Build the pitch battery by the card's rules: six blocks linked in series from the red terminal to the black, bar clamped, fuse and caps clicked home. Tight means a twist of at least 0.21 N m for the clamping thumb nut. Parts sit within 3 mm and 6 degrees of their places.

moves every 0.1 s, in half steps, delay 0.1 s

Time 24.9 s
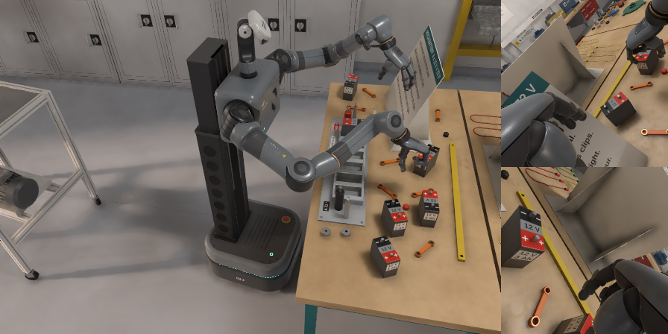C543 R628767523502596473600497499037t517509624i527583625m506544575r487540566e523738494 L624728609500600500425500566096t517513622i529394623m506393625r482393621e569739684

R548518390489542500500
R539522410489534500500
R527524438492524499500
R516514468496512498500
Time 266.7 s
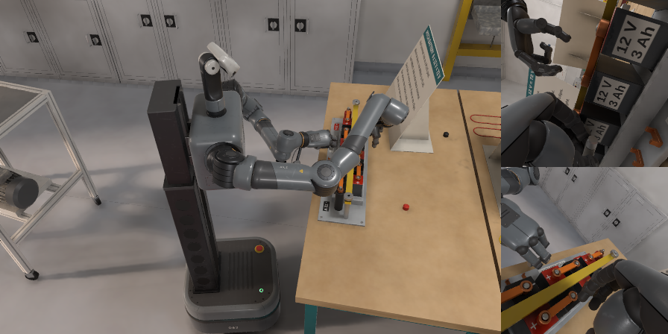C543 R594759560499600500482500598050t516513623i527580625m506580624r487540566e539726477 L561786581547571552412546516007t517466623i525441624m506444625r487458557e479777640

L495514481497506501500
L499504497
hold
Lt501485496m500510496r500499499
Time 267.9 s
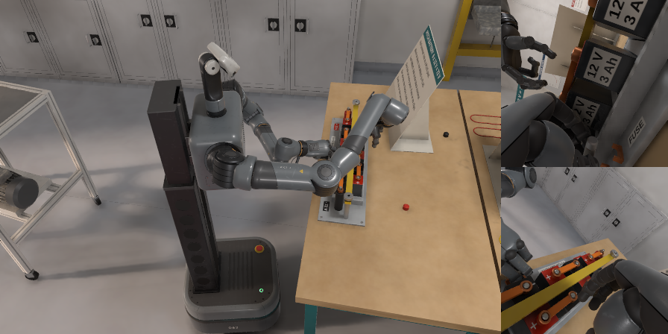C543 R594759560499600500482500598050t516513623i527580625m506580624r487540566e539726477 L560791574549573548413546520007t517466624i525441624m506444625r486457556e480779638

L500516500509508500500
L500518500504504500500
L500518500
L500514500
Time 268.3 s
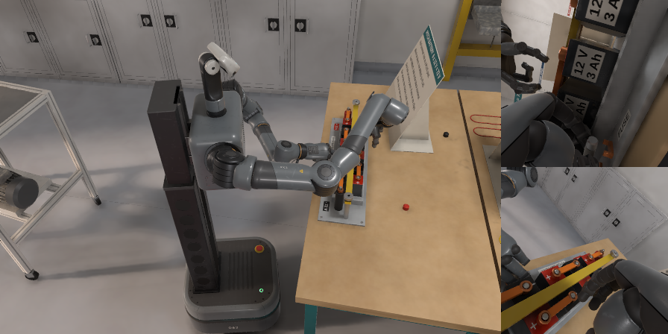C543 R594759560499600500482500598050t516513623i527580625m506580624r487540566e539726477 L560794574552570549415545526007t517466624i525441624m506444625r486457556e479778639

hold
hold
hold
Lt501492498i500503499m500505498
L500498500t500499500i500501500m500501500
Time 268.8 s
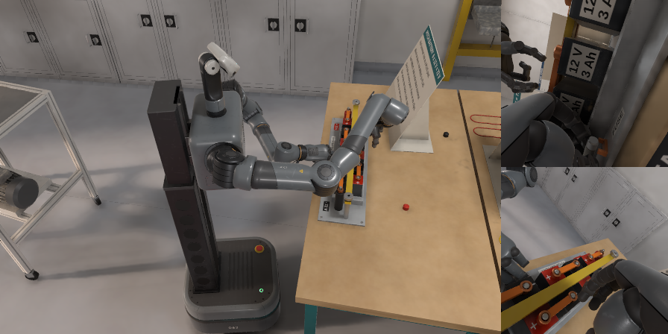C543 R594759560499600500482500598050t516513623i527580625m506580624r487540566e539726477 L560796574552570549415545526007t517466624i525441624m506444625r486457556e479778639

Lt500501500i500499500m500499500
L500494500t500501500i500498500m500498500
L497486501t500502500i500498500m500498500
L495480502t500502500i500497500m500497500
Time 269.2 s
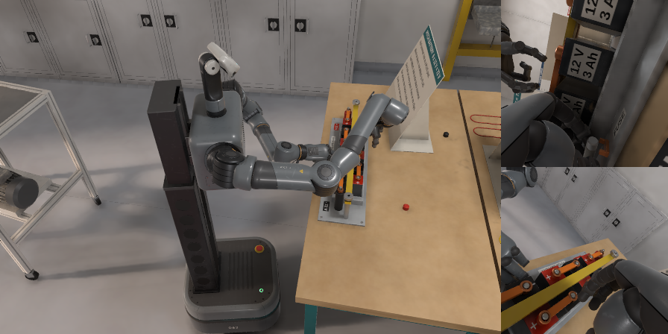C543 R594759560499600500482500598050t516513623i527580625m506580624r487540566e539726477 L560795574552570549415545526011t517469624i525439624m506442625r486457556e479778639

L490480509t500504499i501495500m500492499r500501504
L484484511t500503499m500494499r500501505
L482496512t500501499i500499500r500501505
L484508512r500501505
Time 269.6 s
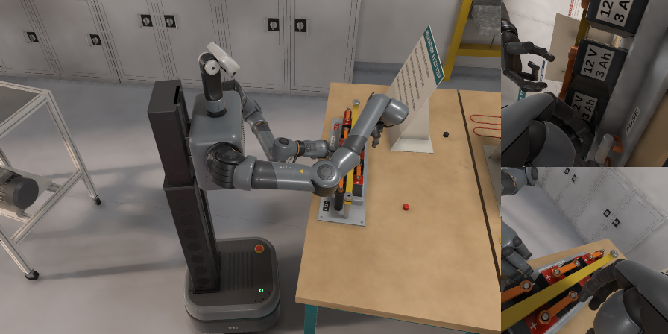C543 R594759560499600500482500598050t516513623i527580625m506580624r487540566e539726477 L558791575552570549415545526020t517472624i525434624m506436624r487458560e478777641

L490518509r500501505
L497522503r500501504
L500524500e501498503
L500524500i500501500
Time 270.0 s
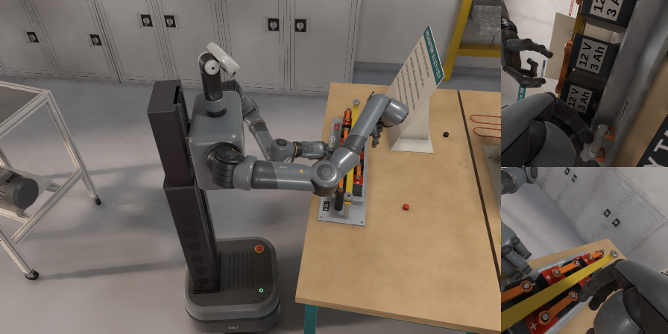C543 R594759560499600500482500598050t516513623i527580625m506580624r487540566e539726477 L556795577552570549415546526021t517471623i525433625m506435624r487460566e475776642

L499520502i500503500
hold
Li500505499
hold
R503502497500502500500 L500508500i499506499
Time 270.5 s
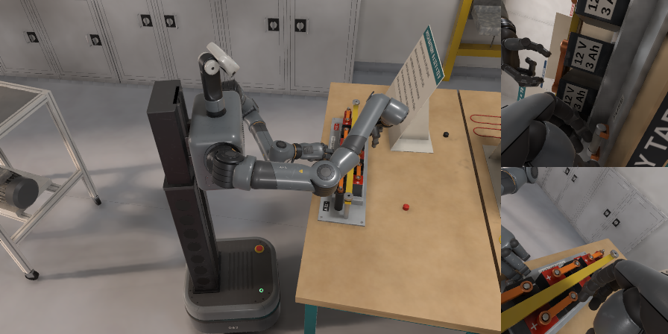C543 R594759560499600500482500598050t516513623i527580625m506580624r487540566e539726477 L556796577553569549415547526021t517472623i525432625m506435624r487460566e475776643

R513514480500510500500 L500496500
R526528457500518500500 L500480500i499507499
R536544433500530500500 L500460500
R544554414500538500500 L501448498i500501499
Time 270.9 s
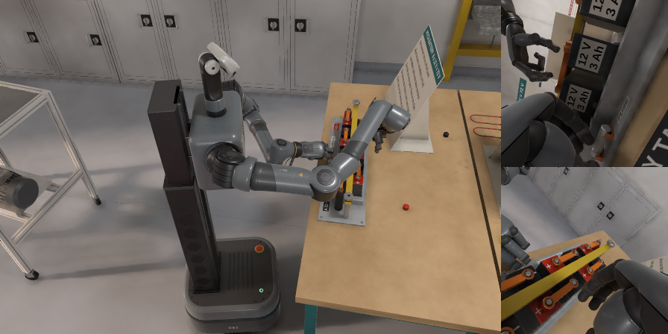C543 R597762556499600500489500599050t516513623i527580625m506580624r487540566e539728473 L556794577552570549415545526019t517472623i525436625m506435624r487460566e475776643

R550560406500540500500 L501452498i500497500
R552562405500542500500e478520445 L500462500
R552564405500542500500 L499478502
R550562406500542500500 L500492500
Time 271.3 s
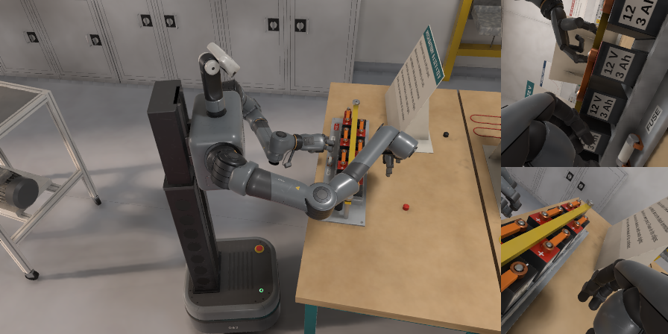C543 R609776534499600500522500597050t516513623i527580625m506580624r487540566e535733461 L556784577552570549415545526019t517472623i525436624m506435624r487460566e477776642

R550562406500542500500
R548558410498540499500
R541548426498534499500
R529534449501524498500
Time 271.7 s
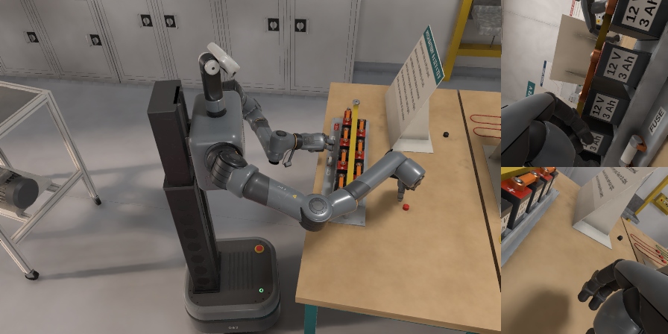C543 R619789515499600500550501586050t516513623i527580625m506580624r487540566e531738454 L556784577552570549415545526019t517472623i525436624m506435624r487460566e477776642

R514518473501512498500
hold
hold
R499500502
hold
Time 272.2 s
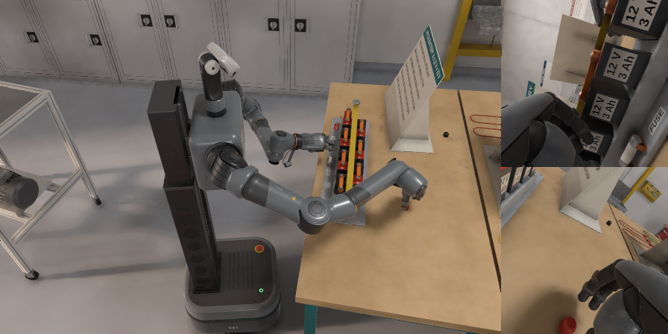C543 R622792510499600501557500582050t516513623i527580625m506580624r487540566e529740452 L556784577552570549415545526019t517472623i525436624m506435624r487460566e477776642

R500500500
R499502502t500505500i500495500m500495500
R499508502
R498514504t500505500i499494500m500495500
R498518504t500504500i499494500m500495500
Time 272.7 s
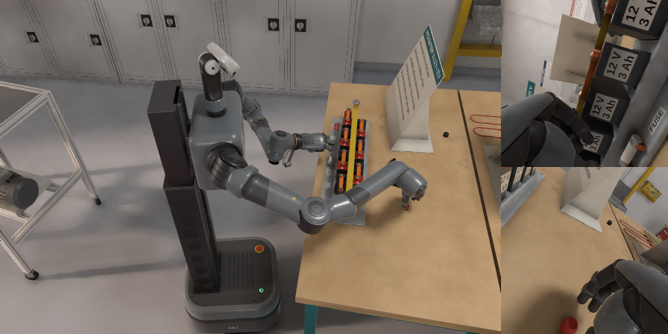C543 R622794510499600501557500582042t516517623i526576625m506576624r487540566e529740452 L556784577552570549415545526019t517472623i525436624m506435624r487460566e477776642

R499520502t500504500i499494500m500495500
R498522499i499494500m500495500
R498520499t500503500i499494499m500495500
R500516500t500504500i499494499m500495500
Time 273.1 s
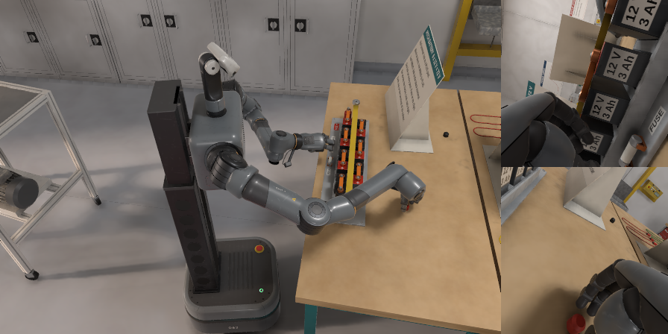C543 R622798510499600501557500582031t517521623i525568625m506570625r487540566e529742453 L556784577552570549415545526019t517472623i525436624m506435624r487460566e477776642

R500510500t500504500i499494500m500495500
Rt500504500m500495500
Rt500504500i500496500m500495500
Rt500504500i499495500m500495500
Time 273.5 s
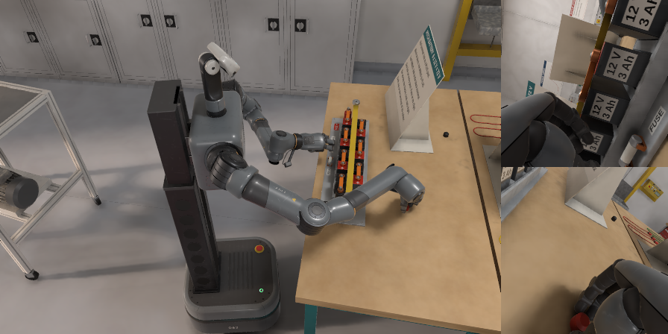C543 R622800510499600501557500582020t517526623i525562625m506563625r487540566e529743454 L556784577552570549415545526019t517472623i525436624m506435624r487460566e477776642

R500500500t500504500i500495500m500495500
Rt500499500i500500499m500495500
Rt501505499i500497499m500498499
Rt502516496i499492498m500495497r500501498
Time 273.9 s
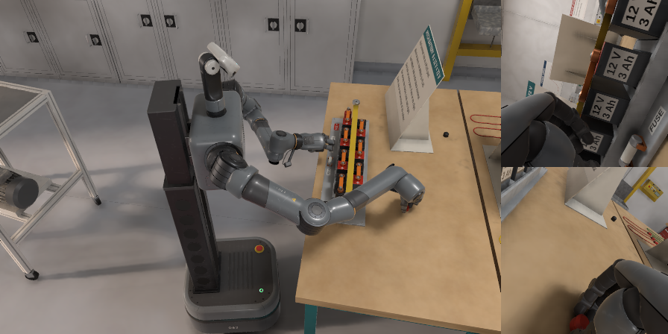C543 R622800510499600501557500582016t516526624i525559625m506558625r487540566e529743454 L556784577552570549415545526019t517472623i525436624m506435624r487460566e477776642

Rt502521494i499490497m500493496r500500497
Rr500500497
Ri499489496m500491496r500500497
Rr500500497
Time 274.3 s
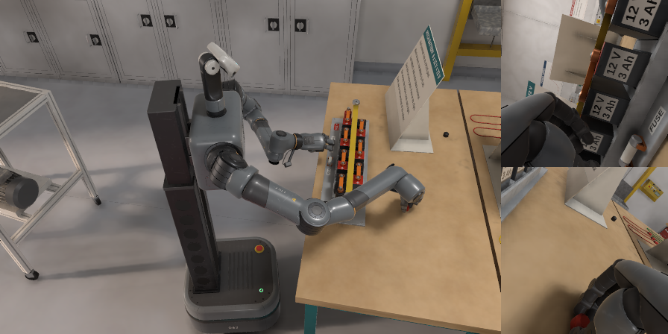C543 R622800510499600501557500582013t517529623i524558625m506559624r487540563e529743454 L556784577552570549415545526019t517472623i525436624m506435624r487460566e477776642

R500496500r500500497 L500496500500498500500
R497478501e501484492 L502472496500488500500e526512474
R494456499r500501497 L510442493499478502500e539536436
R478430499 L528416497499476502500e535554404
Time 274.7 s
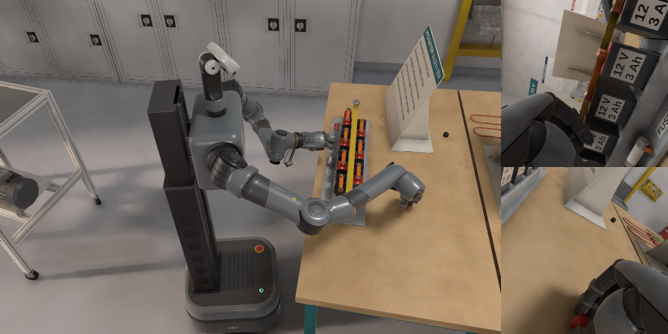C543 R622798511499600501557500582013t517529623i524558625m506558624r487540560e529742453 L556781577550570551414545523019t517472623i525436624m506435624r487460566e479777640

R460412502 L549406508501480503500e534548393
R446402503t502520494r500501498 L569410521505492502500e546516429
R439400504t502523493i499488496m500490496 L581424529506506501500e555486478
R434402506499500502500t502525491i499487495m500489495r500501499 L582446523505518498500e541476511
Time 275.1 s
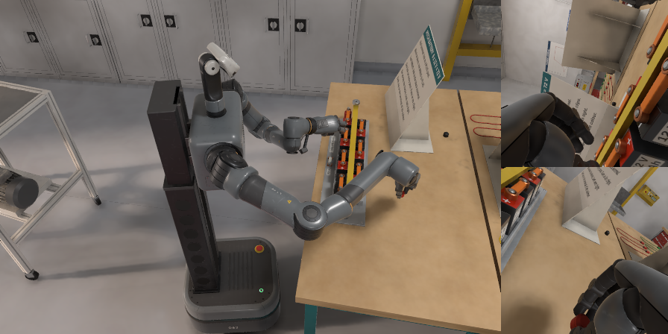C543 R613778511500600501557499582013t517529623i524558625m506559624r487542557e526735444 L568761579542570558411543513019t517472623i525436624m506435624r487460566e488785621

R430404506t503526491i499486495m500488494 L574470510502522496500e522478520
R429410504499500502500i499486494 L545500491498520495500
R431422503m500487494 L517518477495516496500
R446448503 L504518482
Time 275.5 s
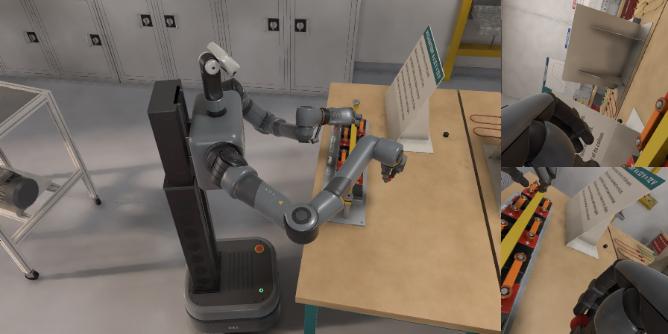C543 R600761512500600500557500582012t516530623i524558625m506559625r486542557e519727434 L580756580550569553413544524019t517472623i525435624m506435624r487460566e494781623

R463476504
R481494503
Rt503523492i499488496m500489495 L501502498
Rt502518494i499490497m500491496
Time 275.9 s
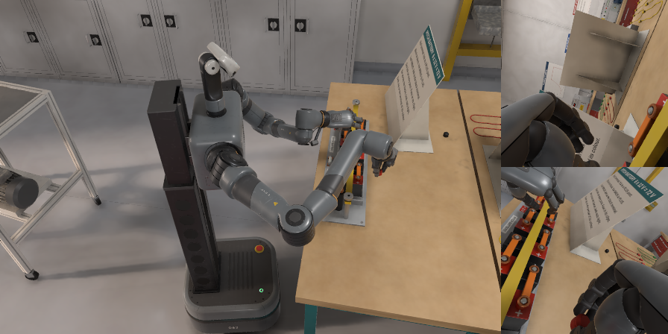C543 R591754512500600500557500582012t516529623i524558625m506559625r486542557e516724431 L581758578552569550415545526019t517472623i525435624m506435624r487460566e492782624

hold
hold
hold
hold
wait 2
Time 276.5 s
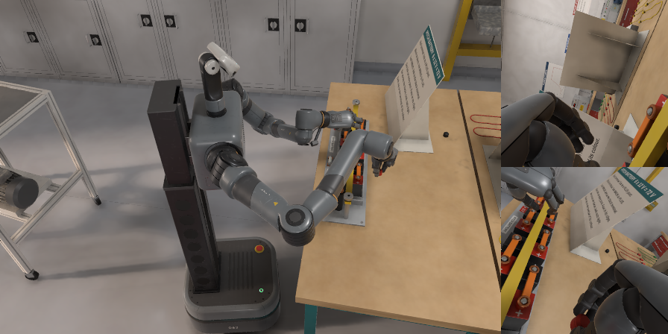C543 R591754512499600500557501582013t516529623i524558625m506559625r486542557e516724431 L581759578552569550415545526019t517472623i525435624m506435624r487460566e492782624

B502500503
B506500511
R502500501 B512500523
R505502504 L503502503 B519501535
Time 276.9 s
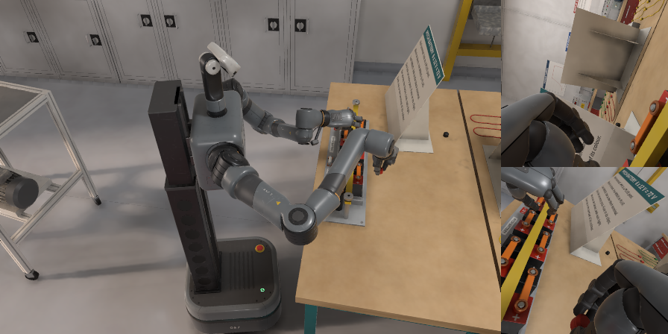C543 R593754515499600500555500583013t516529623i524558625m506559625r486542557e518724432 L581758580551569551414545525019t517472623i525435624m506435624r487460566e492782624

R504502506 L504502506 B526501545
B531501553
B535502560
B538502568
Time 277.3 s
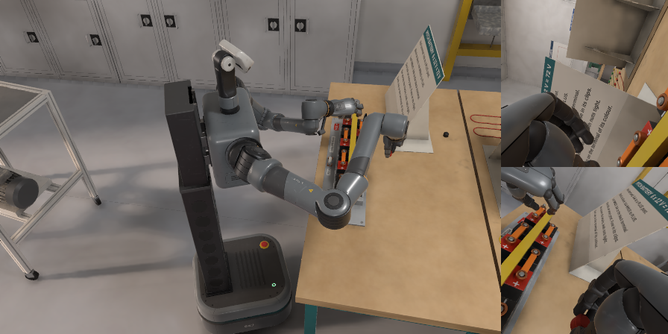C543 R605754535499600500545500590013t516529623i524558625m506559625r486542557e542724444 L585758599544569557412545514019t517472623i525435624m506435624r487460566e491782631

R500500504 B541503573
L498502504 B543503576
B543503578
B542503576
